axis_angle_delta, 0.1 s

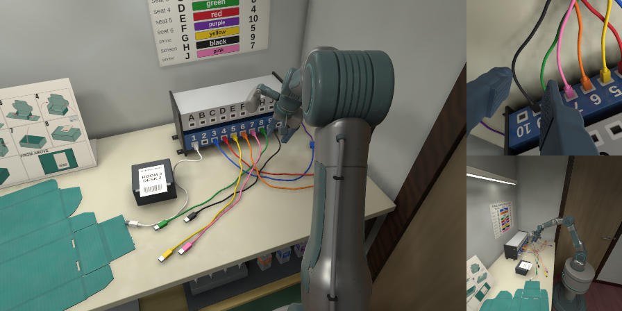R 668 -120 103, 41 9 -91, 51 80 31, 38. Base. Camera -94 175 724, 73 -15 -67, -22 -97 -2

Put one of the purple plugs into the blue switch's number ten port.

position: -1.6 -0.9 0.1; rotation: -0.03 0.04 -1.00 9.5
base: 0.0 0.0 0.0
